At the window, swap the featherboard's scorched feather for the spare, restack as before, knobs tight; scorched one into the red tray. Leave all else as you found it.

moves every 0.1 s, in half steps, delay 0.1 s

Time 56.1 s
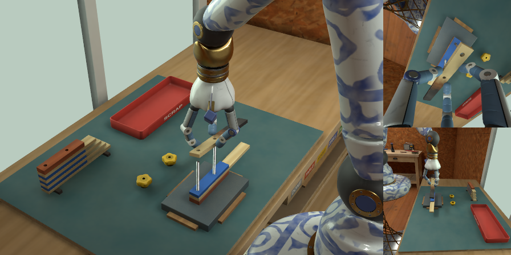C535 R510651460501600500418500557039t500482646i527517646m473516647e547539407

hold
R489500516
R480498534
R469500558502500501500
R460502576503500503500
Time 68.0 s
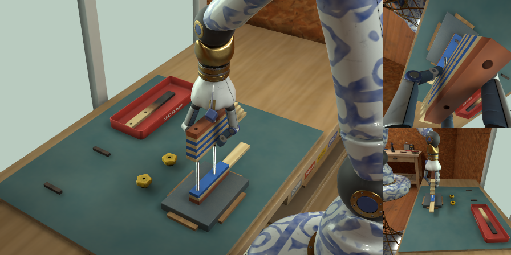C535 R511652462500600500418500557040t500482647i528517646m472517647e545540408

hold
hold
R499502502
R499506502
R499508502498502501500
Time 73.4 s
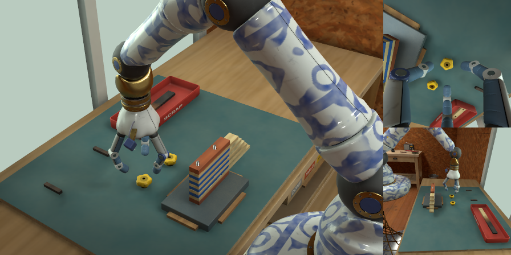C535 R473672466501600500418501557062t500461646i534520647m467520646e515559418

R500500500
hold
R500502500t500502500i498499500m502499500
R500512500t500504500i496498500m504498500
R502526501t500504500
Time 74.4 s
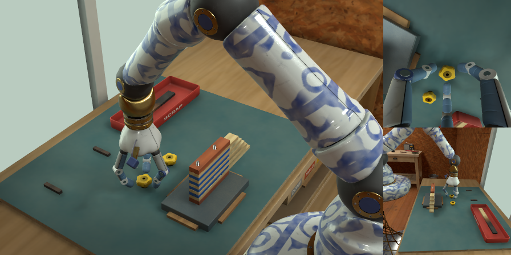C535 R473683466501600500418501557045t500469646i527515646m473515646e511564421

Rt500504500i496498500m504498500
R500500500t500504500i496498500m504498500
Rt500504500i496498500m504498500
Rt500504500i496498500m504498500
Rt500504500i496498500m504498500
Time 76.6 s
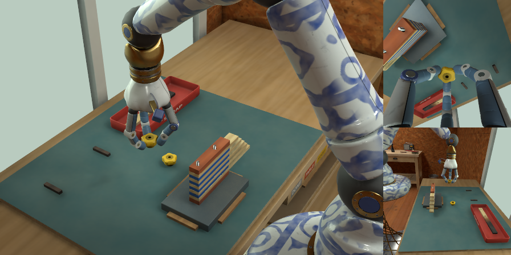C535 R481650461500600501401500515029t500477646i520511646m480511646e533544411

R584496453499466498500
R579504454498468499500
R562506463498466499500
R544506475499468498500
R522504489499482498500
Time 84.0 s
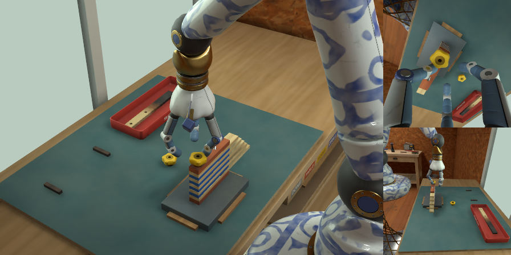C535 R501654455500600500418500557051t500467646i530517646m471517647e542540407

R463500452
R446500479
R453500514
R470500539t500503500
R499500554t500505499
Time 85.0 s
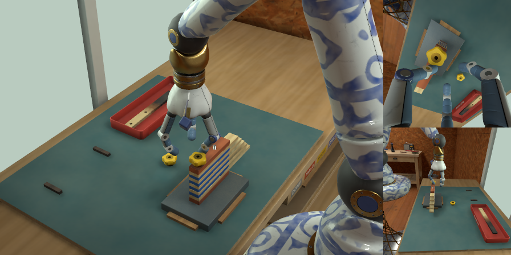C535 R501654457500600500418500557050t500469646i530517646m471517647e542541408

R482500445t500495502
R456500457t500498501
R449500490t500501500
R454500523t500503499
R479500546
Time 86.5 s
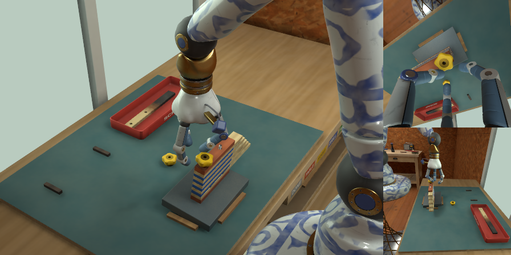C535 R501652451500600501401500487041t500483640i530517646m471517647e547539406

Rt500457508
Rt500459506
R505502497t500503500
Rt500521499
Rt500524498
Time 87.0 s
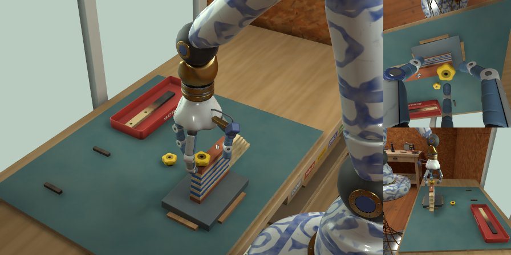C535 R503654449501600500402501478062t500452649i530517646m471517647e547539406

Rt500514498
R499498502
hold
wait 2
R500502500t500505500i496498500m504497500
R501504498500496500500
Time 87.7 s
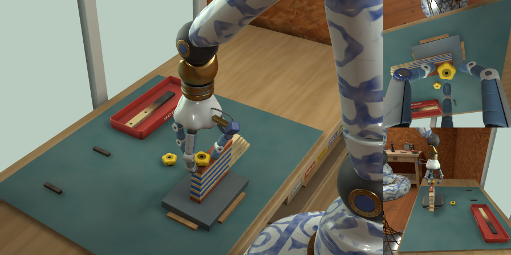C535 R503654450501600500402501478052t500465647i530517646m471517647e547539406

R501504498500466500500t500505500i496498500m504498500
R502502501500432500500t500505500i496498500m505498500
R502500501500416500500t500505500i496498500m505498500
R500500500500414500500t500505500i499499500m504498500
R500500500500412500500t500505500i501499500m504497500
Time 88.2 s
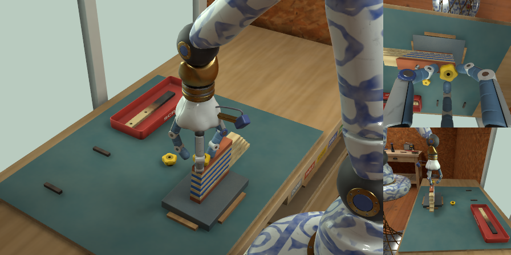C535 R503655449500600500426500433038t500474647i525516647m477513647e548539407

R499500502500412500500t500505500m504497500
R499500502500412500500t500505500m504497500
R501500502500414500500t500505500m505497500
R500500500500414500500t500505500m505498500
R500500500500426500500t500505500m502499500
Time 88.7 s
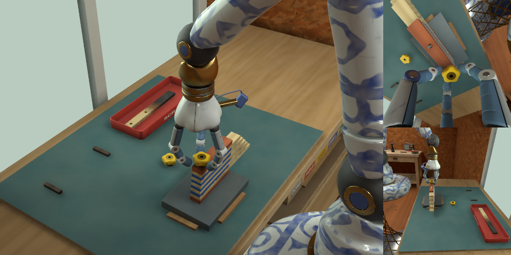C535 R503655449500600500500500400031t500481647i527517647m482509647e549539408

R500500500500492500500t500502499i496497498m503499498
R502500501500560500500t500504498i491495497m509497496
R502500501500590500500t500507496i486493495m514494493
R500498500500596500500i485497496m513493494
R501498498500600500500t500508496i482500495m511491494
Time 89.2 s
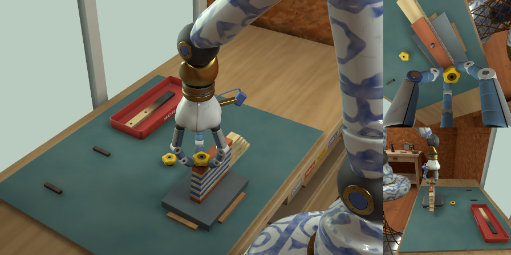C535 R503655450500600500474500403028t500483646i529511647m485510646e548539408

R499498498500594500500t500509496i480500494m511491494
R497498497498570499500t500510495i480501494m512491493
R497498497500546500500
R497498495500534500500i487494495m516494492
R500496494500534500500e494500492
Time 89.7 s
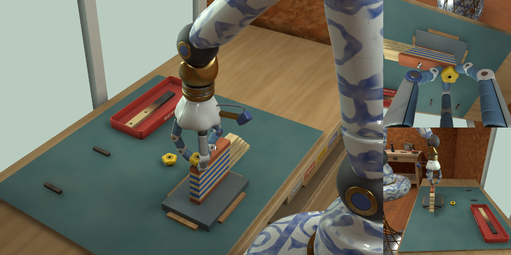C535 R503655450501600500420501440028t500482647i525512646m482509648e547539407

R500496494498534499500i486497495m516491492
R501500498500486500500i484500495m514489492
Ri482502495
R499498496
hold
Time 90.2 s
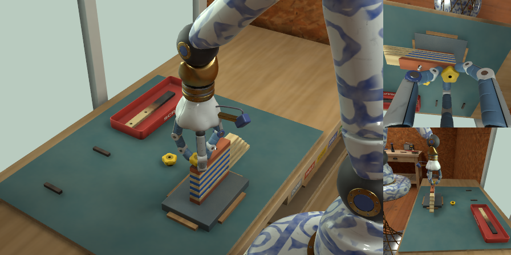C535 R503655450501600500418501443028t500482646i526511646m482509647e546539407

hold
Rt500505498i492499498m507495496
R499496498t500501500i500499500m501500500
Rt500499500i501501500m499500500
R501496498500502500500t500499500i501501500m499501500
R500484500500512500500t500498499i501502499m498501499
R497472503500522500500t500498499i502502500m498501499
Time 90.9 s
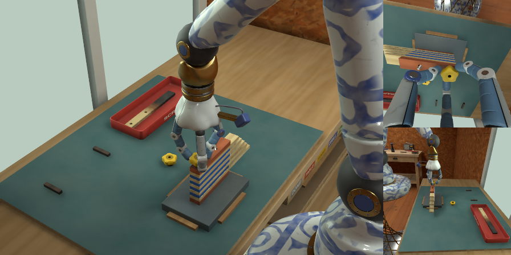C535 R503654450501600500417501445032t500480647i527511646m480510648e547539406

R491464518500532500500t500489499i507506500m492505499
R483462537500538500500t500484500i511509501m488508500
R473472561500540500500t500485501i510509501m488508500
R463486581499540502500t500491500i505505500
R458496592499540502500i500502500e453530557
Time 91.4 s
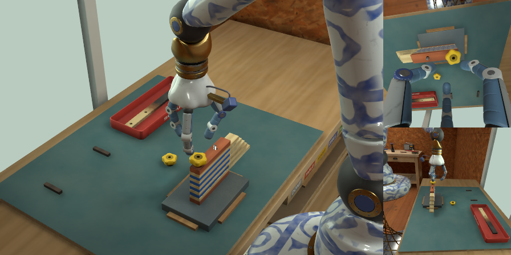C535 R498646460501600500403501475060t500464647i537520647m469517647e542541410

R460502593500540500500t500499500i498500500
R465512582502540501500i497499500
R469526568502540501500i496498500
R478548548502540501500
R488570530501540502500
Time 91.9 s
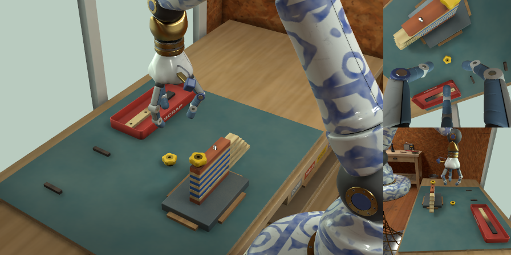C535 R488650482501600499401501514062t500462647i535520647m466519647e529552425

R494584513501540502500m501500500
R499588504502540501500
R500570500502540501500
R501546498502538501500
R501522498502524501500
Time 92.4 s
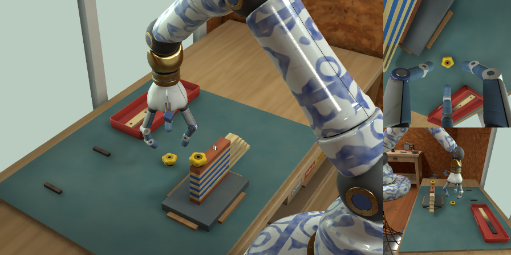C535 R487670485501600500414501550061t500462647i533519647m467519647e521560430

R500506500
hold
hold
hold
hold
R501500498
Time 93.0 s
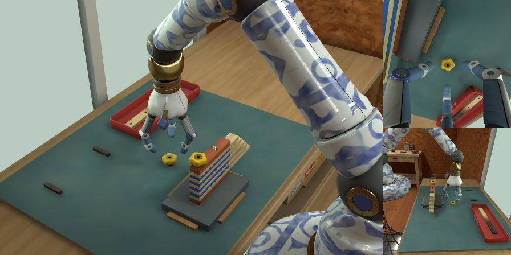C535 R487672485501600500417500556061t500462647i533519647m467519647e521560430

hold
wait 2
R501512498t500505500i496497500m505497500
R499528498
R498540499t500505500i495497500m505497500
R500544500t500505500i495498500m505497500
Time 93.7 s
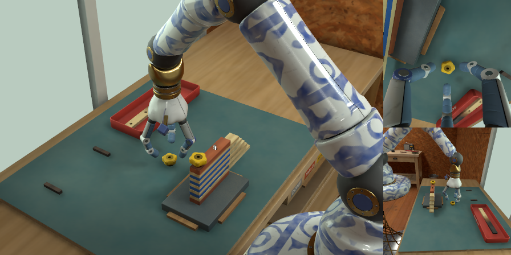C535 R487678484501600500417500556051t500466647i530517647m471516647e519563431

R500536500t500505500i495498500m505497500
R500522500t500505500i495497500m505497500
R500510500t500505500i496497500m505497500
Rt500505500i496497500m505497500
R500500500t500505500i495497500m505497500
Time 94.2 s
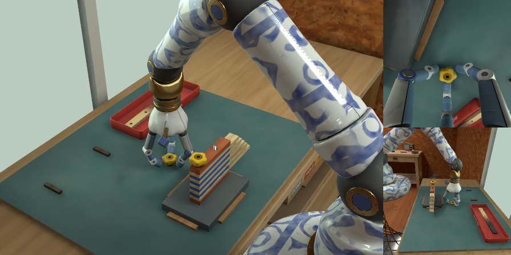C535 R487683484501600500417500556037t500473647i524514647m477513647e518566433

Rt500505500m505497500
Rt500505500i495497500m506497500
Rt500503499i496498499m505497498
Rt500506497i492496496m509495495
Rt500509496i488493494m512492493
R500498500t500509496m512493494
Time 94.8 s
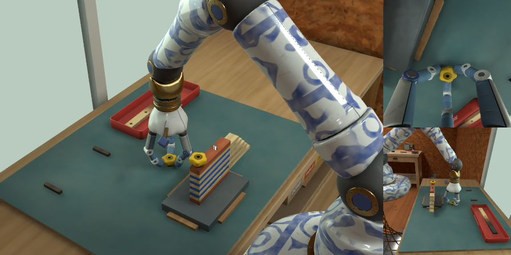C535 R487683484501600500417500556030t500477647i521512647m481511647e518566433

R500482500500496500500i489494495
R500462500500490500500
R500436500500480500500
R501414498498470499500
R505402495498466499500
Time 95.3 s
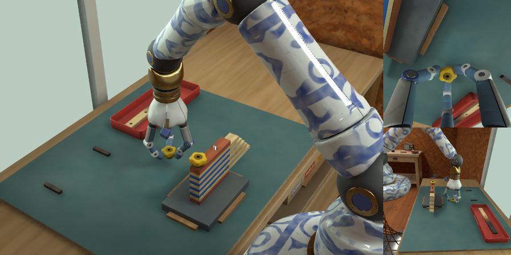C535 R487673484501600500411500546029t500477646i521511647m481511647e523559430

R513402491500466500500
R524416480500466500500
R539432465498466499500
R553456451500466500500
R567478440500466500500
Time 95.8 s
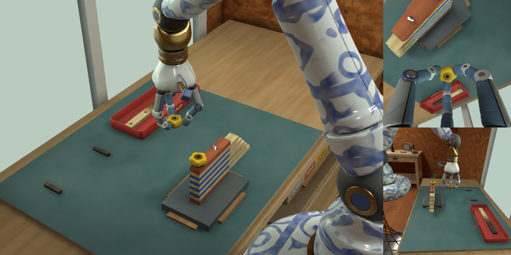C535 R494650478500600500401500515029t500477646i521511647m481511647e537546419

R570494436499466498500
R567504440499466498500
R553506452499466498500
R536506468499468498500
R517504484498482499500
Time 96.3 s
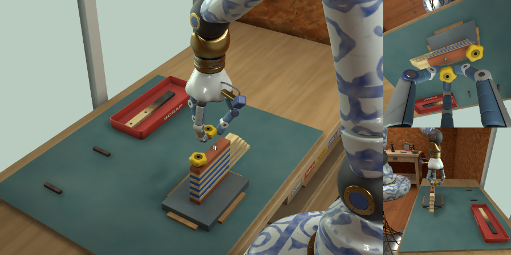C535 R511649463500600501402500482029t500477646i521511647m481511647e550539409

hold
hold
hold
Ri489495495m511492495
R502500501
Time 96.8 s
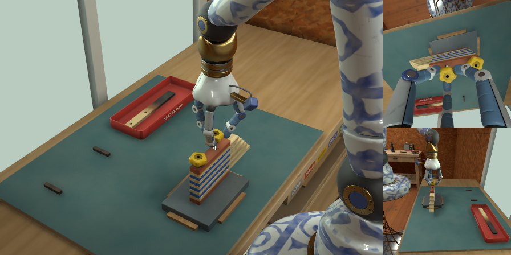C535 R512650462500600500403500477029t500477646i521511647m481511647e550539409

R502504501
R502506499
R501508498
R500510500
R500510500
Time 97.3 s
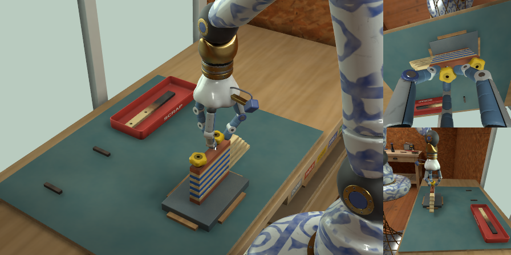C535 R512651462500600500403500477029t500477646i520512646m481510647e549539410

R500508500
R500506500
R500508500500506500500
R500508500500544500500
R501506498500586500500
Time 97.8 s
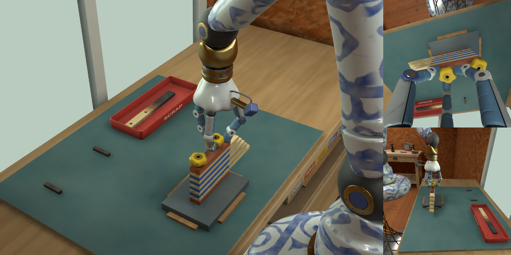C535 R512653462500600500401500484029t500477646i520512646m480510647e548539411

R501500498500604500500
R501498498500602500500
R501498498500564500500
hold
hold
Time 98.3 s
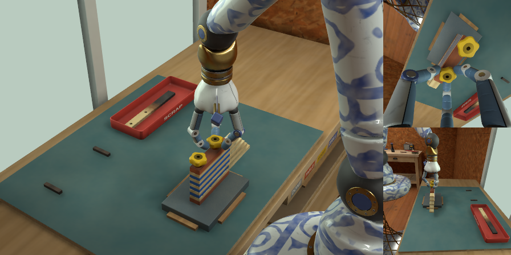C535 R512654462501600500417500556029t500477646i520512646m480511647e547539409

hold
Rt500504498i495497498m506496497
R501496498t500500501i499500500m501500500
Rt500499500i501500500m499500500
R496498499t500498500i501501500m499501500
R480498497500502500500t500498499i502501499m499501499
R462498496t500497500i503502500m499501500
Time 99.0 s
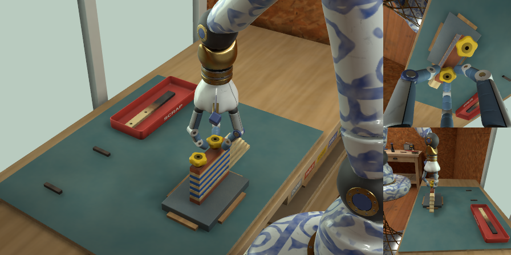C535 R512653462500600500417500556033t500476647i521512646m478512648e547539409

R448498502t500493499i508504500m492505499
R443500511t500493499m491505499
R461502535t500496498m494504499
R487500554
R521498558t500502499
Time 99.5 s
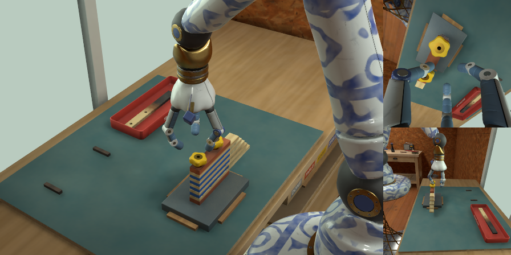C535 R499653465501600500418501557054t500461647i528517646m470517647e539543414

R552500552t500501500
R561500513i501500500
R551500475t500492502
R524500451500498500500t500492502
R495500443t500493502
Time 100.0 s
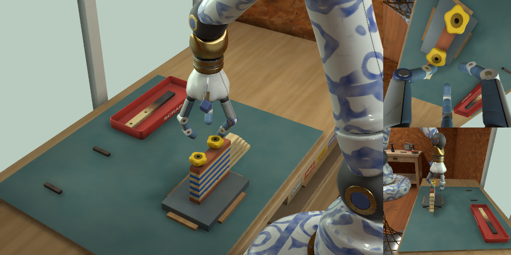C535 R510653470500600501418500557052t500466645i529517646m470517647e545541413

R465500455
R448500477t500501501
R453502512t500504500
R470502539t500505499e465518521
R499500554t500505499
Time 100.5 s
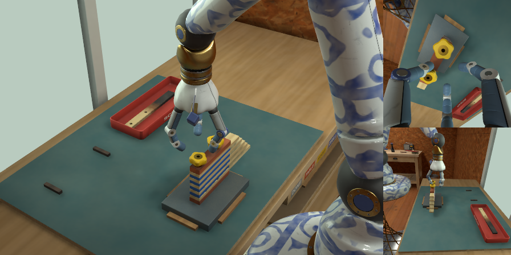C535 R501653464501600500418501557055t500461647i530517646m470517647e539543413

R531500559t500505499
R556500536t500499501
R560502500t500495502
R541500466t500493502
R517500447t500492502
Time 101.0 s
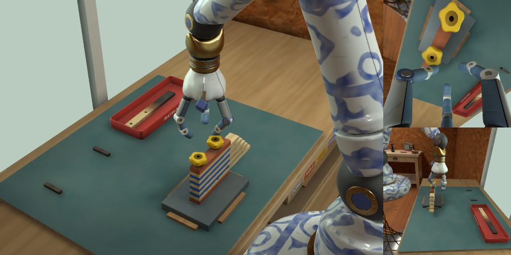C535 R509653471500600500418500557049t500471646i530517646m470517647e543542414

R483500443t500493501
R456500457
R448502492
R456500523t500502500
R479500544t500503499
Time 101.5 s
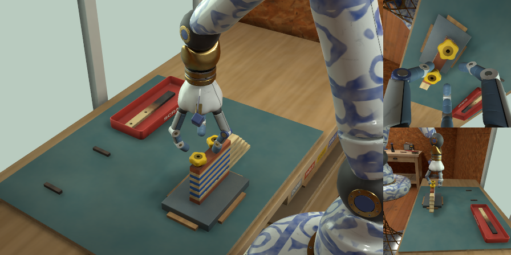C535 R502653463501600500417500556056t500460647i530517646m470517647e540542412

R509500557t500506499
R543500556t500507499
R562502530
R554502486t500495502
R535500458t500493502
